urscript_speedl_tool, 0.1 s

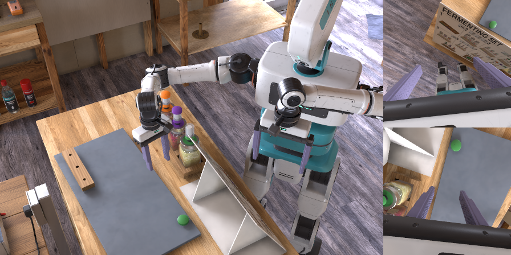R -126 1186 1071, 8 99 -8, -78 1 -63, 62. L 246 999 901, 0 100 0, -91 0 41, 128. Base. Camera 1374, -1 69 72, 100 1 0

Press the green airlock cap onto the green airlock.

speedl(in_tool([0.196, 0.049, 0.092, 0.03, 0.08, -0.34]), a=5) # right
rq_move(131) # right
speedl(in_tool([0.000, 0.000, 0.000, 0.00, 0.00, 0.00]), a=5) # left
rq_move(0) # left
set_base([0.000, 0.000, 0.00])
